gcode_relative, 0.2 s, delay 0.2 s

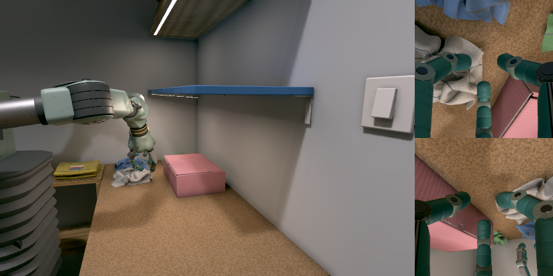R 531 159 106, 16 35 -92, -60 78 19, 35, tips 0 -26 146, 22 13 146, -22 13 146. L 508 414 102, 9 11 -99, 58 80 14, 35, tips 0 26 146, 22 -13 146, -22 -12 146. Base. Camera 529 -834 385, 23 96 -17, 97 -23 1

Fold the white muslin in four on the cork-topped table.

T1 G91 G1 X-0.3 Y21.2 Z0.9 A0.1 B0.1 C2.5 S36.1
T2 G91 G1 X-1.1 Y-1.4 Z2.2 A0.7 B1.4 C-0.8 S36.5
